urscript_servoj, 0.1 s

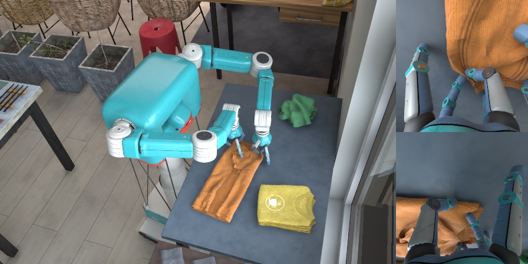R joints 94 -1 -91 83 89 -70 55, 308 130 20, -1 4 -100, 69 72 3, 28, tips 0 -21 123, 94 0 111, 0 20 122, -93 0 111. L joints 71 42 -77 99 -102 80 -63, 443 140 13, -1 -2 -100, -71 -71 2, 1, tips 0 17 121, 75 0 122, 0 3 121, -75 0 122. Torso joints 413. Base. Camera 841 -870 1369, -40 54 -74, 87 48 -12
servoj([1.6395, -0.0103, -1.5836, 1.4411, 1.5454, -1.2150, 0.9642]) # right
rq_move(199) # right
set_thumb([0.000, -0.021, 0.123]) # right
set_index([0.094, 0.000, 0.111]) # right
set_middle([0.000, 0.020, 0.122]) # right
set_ring([-0.093, 0.000, 0.111]) # right
servoj([1.2444, 0.7264, -1.3377, 1.7238, -1.7782, 1.3948, -1.1074]) # left
rq_move(254) # left
set_thumb([0.000, 0.017, 0.121]) # left
set_index([0.075, 0.000, 0.122]) # left
set_middle([0.000, 0.003, 0.121]) # left
set_ring([-0.075, 0.000, 0.122]) # left
set_torso([0.413])
set_base([0.000, 0.000, 0.0000])

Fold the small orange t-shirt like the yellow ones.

servoj([1.6379, -0.0109, -1.5841, 1.4372, 1.5458, -1.2149, 0.9614]) # right
rq_move(191) # right
set_thumb([0.000, -0.023, 0.123]) # right
set_index([0.095, 0.000, 0.109]) # right
set_middle([0.000, 0.022, 0.123]) # right
set_ring([-0.096, 0.000, 0.109]) # right
servoj([1.2413, 0.7236, -1.3427, 1.7190, -1.7853, 1.3925, -1.1067]) # left
rq_move(255) # left
set_thumb([0.000, -0.010, 0.103]) # left
set_middle([0.000, 0.037, 0.082]) # left
